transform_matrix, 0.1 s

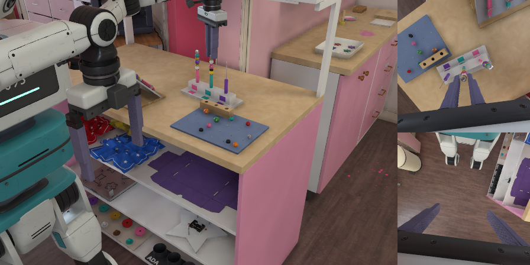R 371 37 235, 0 0 -100, 0 100 0, 128. L 150 767 180, 0 0 -100, -89 45 0, 21. Base. Camera 853 -380 665, -47 71 -52, 84 55 -1
right matrix: -1.000 0.000 0.000 0.371 0.000 1.000 0.000 0.037 0.000 0.000 -1.000 0.235; gripper: 0.128
left matrix: -0.453 -0.891 0.000 0.150 -0.891 0.453 -0.004 0.767 0.003 -0.002 -1.000 0.180; gripper: 0.021
base: 0.000 0.000 0.000

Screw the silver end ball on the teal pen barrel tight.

left matrix: -0.177 -0.984 0.001 0.150 -0.984 0.177 -0.004 0.768 0.003 -0.002 -1.000 0.180
